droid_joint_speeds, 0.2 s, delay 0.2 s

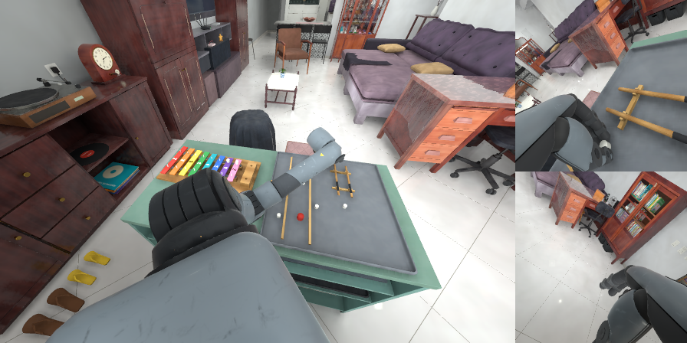R joints -31 69 75 126 94 -99 12, 335 -502 364, 0 0 -100, 100 0 0, 96, tips 17 -13 122, 29 106 123, 6 107 125, -18 107 121. L joints 17 24 6 90 12 -74 19, 620 428 23, -1 -1 -100, -94 -34 1, 7, tips 17 -33 124, 24 -58 125, 6 -55 125, -13 -40 67. Torso joints 600. Base. Head 62 46. Camera 88 71 576, 33 61 -72, 88 -47 0

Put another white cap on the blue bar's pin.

[0.00, 0.00, 0.00, 0.00, 0.00, 0.00, 0.00, 0.00, 0.000, 0.000, 0.000, 0.000, 0.000, 0.000, 0.000, 0.000, 0.000, 0.000, 0.000, 0.000, 0.03, 0.05, 0.06, 0.16, 0.05, -0.21, -0.02, 1.00, 0.002, -0.033, -0.010, 0.000, 0.013, -0.005, 0.000, 0.013, -0.007, 0.000, 0.000, -0.010, 0.000, 0.000, 0.000, 0.00, 0.00, 0.00]
